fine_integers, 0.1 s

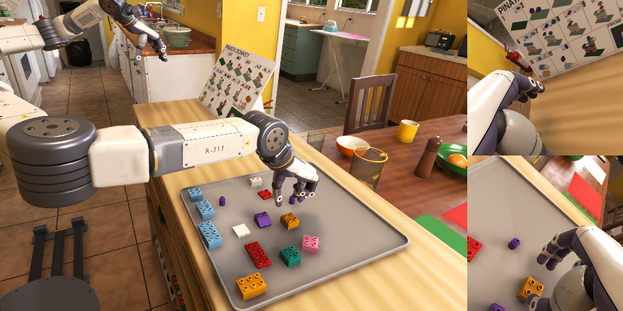R 524 -673 73, 0 0 -100, 95 -31 0, 40, tips 15 20 124, 24 74 125, 7 74 125, -10 40 66, -21 39 60. L 624 32 248, 0 0 -100, -100 0 0, 96, tips 15 12 123, 21 -106 124, 4 -106 125, -13 -107 122, -28 -104 102. Camera 29 -944 495, 64 59 -50, 69 -72 4
52369,-67303,7282,25388,18494,23,3966,1540,1959,12403,2405,7427,12523,665,7422,12495,-961,4000,6624,-2142,3919,5965,62408,3169,24793,22229,-22193,1,9600,1510,1198,12309,2107,-10567,12423,400,-10621,12529,-1251,-10687,12155,-2812,-10440,10220

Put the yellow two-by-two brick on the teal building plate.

51893,-68696,5330,25467,18346,13,3959,1528,1883,12397,2406,7408,12521,661,7407,12492,-965,3999,6634,-2130,3921,5903,62425,3192,24777,22225,-22197,-6,9600,1510,1198,12309,2107,-10567,12423,400,-10621,12529,-1251,-10687,12155,-2812,-10440,10220
